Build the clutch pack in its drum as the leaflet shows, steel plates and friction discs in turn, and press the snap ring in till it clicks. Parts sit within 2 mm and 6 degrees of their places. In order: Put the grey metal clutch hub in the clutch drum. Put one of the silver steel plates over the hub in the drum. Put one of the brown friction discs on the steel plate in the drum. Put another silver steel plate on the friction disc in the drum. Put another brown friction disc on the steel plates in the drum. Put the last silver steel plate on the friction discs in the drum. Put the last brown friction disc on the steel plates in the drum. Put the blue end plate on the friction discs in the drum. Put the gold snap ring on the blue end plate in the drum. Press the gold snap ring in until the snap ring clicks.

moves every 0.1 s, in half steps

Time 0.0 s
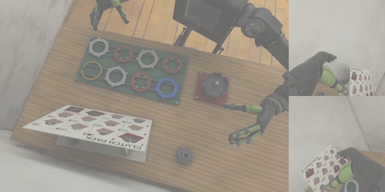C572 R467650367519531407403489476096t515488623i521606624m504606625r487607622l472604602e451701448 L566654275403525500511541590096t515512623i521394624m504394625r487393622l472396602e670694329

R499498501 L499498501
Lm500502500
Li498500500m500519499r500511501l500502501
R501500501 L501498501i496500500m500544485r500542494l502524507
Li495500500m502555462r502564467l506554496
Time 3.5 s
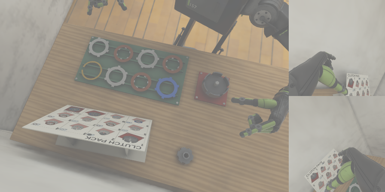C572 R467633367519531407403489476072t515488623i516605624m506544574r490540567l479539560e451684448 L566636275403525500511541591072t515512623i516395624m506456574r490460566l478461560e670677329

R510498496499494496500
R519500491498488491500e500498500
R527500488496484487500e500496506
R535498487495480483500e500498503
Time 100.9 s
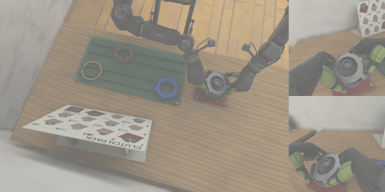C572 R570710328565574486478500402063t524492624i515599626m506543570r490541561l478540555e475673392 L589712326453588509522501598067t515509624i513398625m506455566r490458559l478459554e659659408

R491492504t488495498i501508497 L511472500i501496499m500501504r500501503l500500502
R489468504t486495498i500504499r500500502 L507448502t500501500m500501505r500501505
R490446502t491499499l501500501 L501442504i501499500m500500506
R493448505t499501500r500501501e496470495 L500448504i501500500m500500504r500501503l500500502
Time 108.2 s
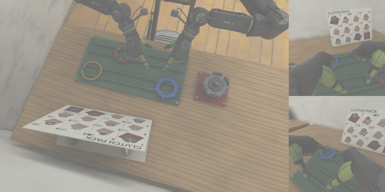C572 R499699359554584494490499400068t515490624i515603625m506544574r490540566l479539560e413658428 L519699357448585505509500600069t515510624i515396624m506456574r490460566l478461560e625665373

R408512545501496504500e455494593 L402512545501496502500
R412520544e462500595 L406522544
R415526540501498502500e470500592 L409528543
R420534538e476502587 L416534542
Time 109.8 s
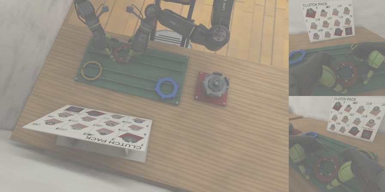C572 R459715377553585495492499400068t515490624i515603625m506544574r490540566l479539560e402658470 L477714376447585504508500600069t515510624i515396624m506456574r490460566l478461560e574678368

R508498499 L504498500
hold
L504498500
hold
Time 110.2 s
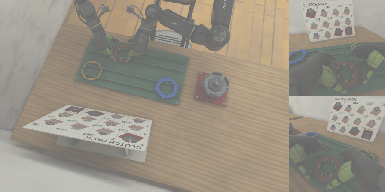C572 R459715377553585495492499400068t515490624i515603625m506544574r490540566l479539560e402658469 L477714375447585504508500600069t515511624i515396624m506456574r490460566l478461560e575678368

hold
R501514504498500501500 L507518502498500501500
R501528504 L512534502
R506528504 L505534502
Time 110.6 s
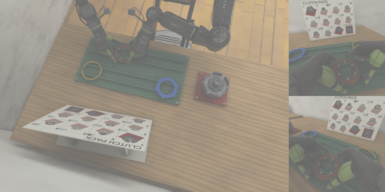C572 R459719377553585495492499400068t515490624i515603625m506544574r490540566l479539560e402659469 L478719376447585503508501600069t515510624i515396624m506456574r490460566l478461560e576680368

R511518500t500506501i500495501 L497520503t500492501i500505501
R509510501 L494510502i500510501
Ri500496500 Li500506500
Rt500503500i500505498 Lt499500500i500504500
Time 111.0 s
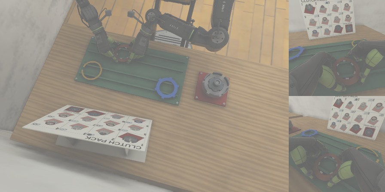C572 R460721377553585495492499400060t515495624i515596627m506544574r490540566l479539560e402659468 L477721376447585503508501600059t515505624i515405625m506456574r490460566l478461560e575682369

Lt500496501r500500499l500500499
L503498501t500493501i500504501m500500497r500500497l501500498
Rt500499500i500501500m500500499l500500499 Ll501500497
Rt500501501i500498500m500500497r500500497l500500497 Li500506501m500500497r500500497
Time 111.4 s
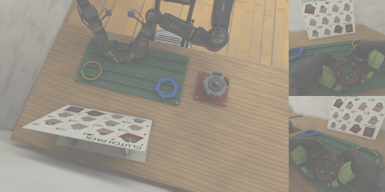C572 R460721377553585495492499400060t515495625i515598626m506544574r490540566l479539559e402659468 L477721376447585503508501600056t515502625i515406626m506456572r490460564l479461558e575682369

Lm500500497r500500497l501500497
R504492500t500504501i500496501m500500497r500500497 L501492502t500495501m500500497r500500497
R507484502m500500497r500500497l500500498 L501482502m500500497r500500497l500499498
R507470502i500496501m500500497l500500498 L501468502m500500497r500499498e495480493
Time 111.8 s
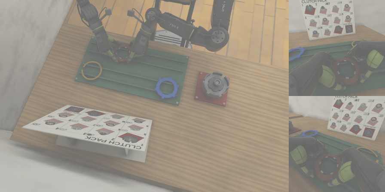C572 R461719377553585495492499400059t514497625i515597626m506544570r491540562l479539556e402659468 L477719376447585504508501600054t514501625i514407626m506456568r490460560l479461555e575682369

R509456501m500500497r500501498l500501498 L506458500l500499499e499474492
R523448493m500500497r499501498l500501498 L521448494r499499499l500499499e515470488
R539444484 L537442485e533466485
R552444479500500500500r499501499 L549444478
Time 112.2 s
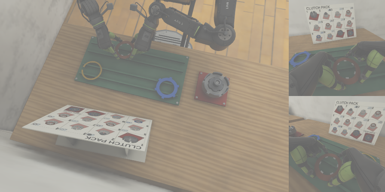C572 R464710375553585495492499400058t514496625i514597626m506544567r490541560l478540554e402657466 L481710374447585503508501600054t514501625i514407626m506456566r490459559l479460554e579676366

R552446479r500501499 L551446477
R543458485 L543458483
R531470492 L529470491
R517482495 L516482496
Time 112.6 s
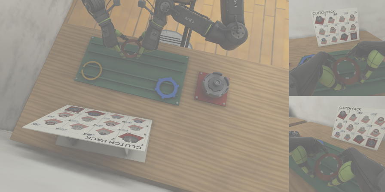C572 R474700371553585494492498400058t514497625i514597626m506544566r490542559l478540554e402656459 L490701370447585503508501600054t514501625i514407626m506456566r490459559l479459554e587671365

hold
hold
hold
R519498494500502500500 L517498493
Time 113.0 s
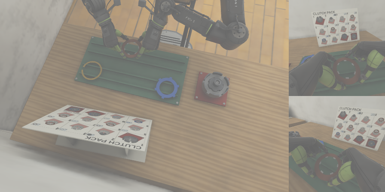C572 R474700371553585494491498400058t514497625i514597626m506544566r490542559l478540554e403656458 L491701370447585503508501600054t514501625i514407626m506456566r490459559l479459554e588670365

R538498487500504500500 L536498483498504501500e548494500
R560496478501506502500 L558498473501506502500e575488505
R575496472501506502500 L573498467501508502500
R586496468500508500500e530502406 L583496460500510500500t502496500
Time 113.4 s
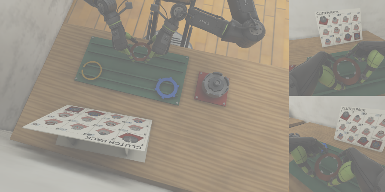C572 R487700366552585492487499401058t514497625i514597626m506544566r490542559l478540554e405657446 L503701364447585506513501599054t514501625i514408626m506456566r490459559l479459554e603669366

R590498466500510500500e538504401 L587498459500510500500
R592498466499510503500t502503500e549508397 L587498459500508500500
R592498466499510503500e557510400 L588498461501508502500
R592496466500510500500e569506402 L587496459501510502500t502495500
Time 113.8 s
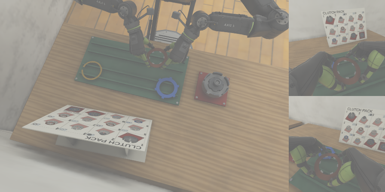C572 R506700358551585489480499402058t515497625i514597626m506544566r490542559l478540554e416658425 L522700355447584510520501598054t514501625i515408626m506456566r490459559l479459554e627666375

R592496466500508500500t501503501i501496501e570508412 L587498459500510500500i501504500
R590498466500508500500e581504416 L587498459500510500500
R589494465498510501500 L586494457500510500500t501494501i501505500
R589500465501510502500t500503500 L587502459500510500500t500494501
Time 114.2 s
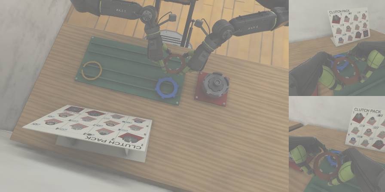C572 R523700351550585486474499403057t515498626i515596626m506544566r490542559l478540554e432659407 L539701347448584514526500597049t515498624i515411626m506456566r490459559l479459554e644662387

R589494465500510500500 L585496460500508500500m500500501
R589496465500510500500e597502446 L585498460500508500500t500498500m500500502r500500501l500500501
R587496465498510501500e600498454 L585496460500510500500i499500500r500500502l500501502
R587496465498510501500e601496462 L585498460500510500500t501500500i500499500m500500502
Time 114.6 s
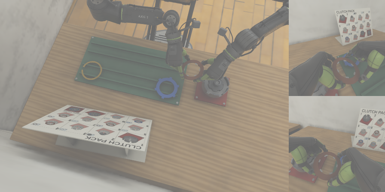C572 R545699342548586483467500406057t515498625i515596627m506544566r490542559l478540554e453659395 L560700337448584518533500594045t515495625i515412626m506456568r490459561l478460555e653659398

R587498465498510501500e604500469 L585498460500510500500t501503500i500496500m500500502r500500502l501501502
R587496465498510501500e603496476 L585498460500510500500m500500503r500500502
R585496466500510500500e606498484 L583500460500510500500l501500502e506506510
R581496470500508500500e602502492 L577498465500510500500t500503499i500497499m500500502r500500502l500500502e501502504
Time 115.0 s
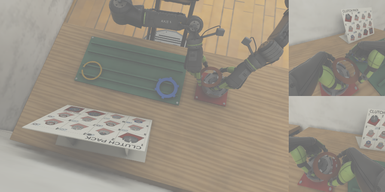C572 R562700335547586480461500408056t514498625i515595627m506544566r490542559l478540554e475659390 L577701329449583522539500592050t515497625i515409626m506456571r490459563l479461557e656660403

R571496472497508499500e590496499 L567498469499508498500m500500503r500500502e500494500
R545514482e565510502 L542518481499506498500m500500503r500500502l500500502
R520520492e534514504 L518520491m500500503e498508494
R504514500 L504514499r500501501
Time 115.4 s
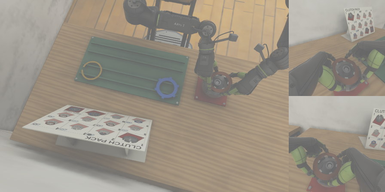C572 R573702330546586478457500410056t515498625i515595627m506544566r490542559l478540554e488660390 L588703324450583523543501590054t514500624i515406625m506457574r490459565l478461559e656659402

Rt501502501 L499506503t501500501r500501501
Li500501501
R499498503
Lt502498500
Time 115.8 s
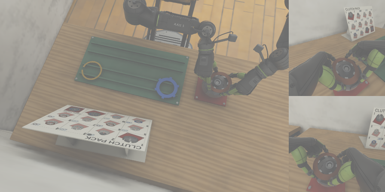C572 R573703330546586478457500410056t515499626i515595627m506544566r490542559l478540554e489660390 L588704324450584523543501590055t514501625i515406626m506457575r490460566l478461559e656660402

hold
R497498503 L495498504
R495498504
Li500501500m500500499
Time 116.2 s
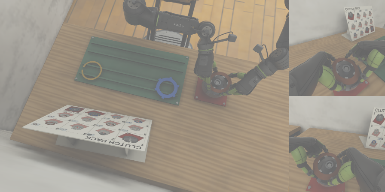C572 R572703331546586478458500409055t515499626i515595627m506544566r490542559l478540554e488660390 L587704324450584523543501590054t515500624i515406626m506457575r490460566l478461559e656660402

Lt502498501
Li500501499
hold
R497498503501502502500 L497498503501500502500
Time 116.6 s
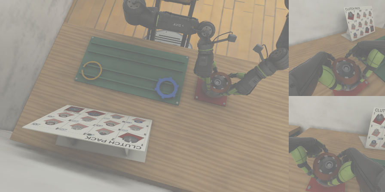C572 R572703330546586478457500410055t515499626i515595627m506544566r490542559l478540554e488661390 L587704324450584523543501590053t515500625i515407625m506457574r490460566l478461559e656660402

R497498503501502504500 L494500502501500504500t501498500m500500501
R497498503502502506500 L493502503502500506500
R495498504502500506500t501502500 L493502503502502506500i500500501
R495498504500500506500 L494502502502502506500
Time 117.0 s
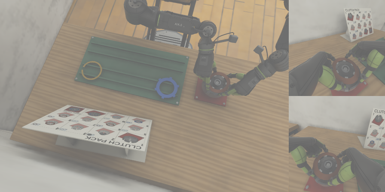C572 R572703331543588479456500410055t515499626i515595627m506544566r490542559l478540554e489660391 L587705325447581525543501590053t515499625i515407625m506457574r490460566l478461559e656660402

hold
hold
R497498503t500501500i500498500 L499500503t500506500i500494500
R495500504i500499500 L501500502t500511499i501489498
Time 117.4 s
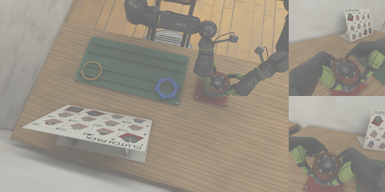C572 R571703331541588479456499410055t515499625i515595627m506544566r490542559l478540554e490659391 L586705324446580526544501590058t516503625i515403626m506457575r490460566l478461559e655661402

R493500505t500499500i500501500 L501502502t499512498i500491498
R493500505t500495499i500505499m500500502r500500501l500500501 L503502501t499506499i500496499
R495500504501500502500t500493499i500506499m500500504r500499504l501499503 L503502501501500502500t500501500
R495500504t500494499i500505499m500500506r500499505l501498503 L502502499t500498501i500501501
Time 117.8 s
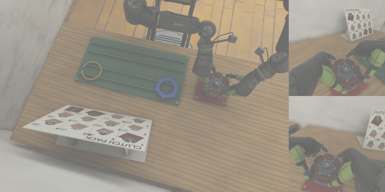C572 R570704331541589479456499410062t515494625i515599626m506544569r490541561l479540556e489660390 L587706324446580526544501590070t515511623i515396624m506457575r490460566l478461559e655661402

R495500504t500496499m500500505r500499505l501499503 L500502500
R493498505i500503499r500500502l500500502 L501500502
R491486506m500500502r500500502l500500502 L503488501
R489474504t500499500 L504476500t499498500
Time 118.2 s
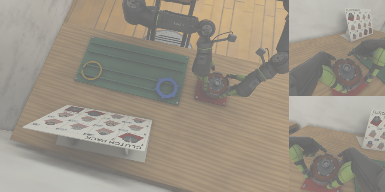C572 R569703332541589479456499410066t515491624i515601625m506544574r490540565l479539558e488659390 L588706324446580526544500590068t516510624i515397625m506457575r490460566l478461559e655661401

R493470503l500500501 L503470501t499499500
R497472503r500500501l500500501 L501472502
R500482504 L501482502t500501500
hold
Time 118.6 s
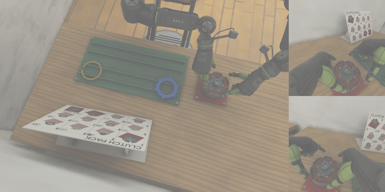C572 R569699332541589479457499410066t515491624i515601625m506544574r490540566l478539559e487657390 L589702324446580526544501590068t515510624i515397625m506457575r490460566l478461559e655660402

hold
hold
R501502491501494504500 L510494503497494499500
R503506480502488506500 L521490505497486499500
